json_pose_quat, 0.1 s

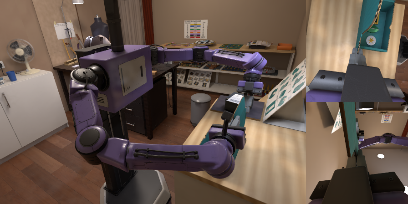R 612 -90 223, 4 100 0, -98 4 -18, 7. L 626 121 161, 3 -53 -85, -100 4 -6, 2. Base. Camera 678 -673 573, -50 75 -44, 85 53 -7
{"right": {"position": [0.612, -0.090, 0.223], "rotation": [0.552, -0.535, 0.462, 0.442], "gripper": 0.007}, "left": {"position": [0.626, 0.121, 0.161], "rotation": [0.178, 0.662, -0.697, 0.209], "gripper": 0.002}, "base": [0.000, 0.000, 0.000]}

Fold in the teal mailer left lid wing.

{"right": {"position": [0.604, -0.090, 0.219], "rotation": [0.608, -0.595, 0.384, 0.361], "gripper": 0.000}, "left": {"gripper": 0.000}}
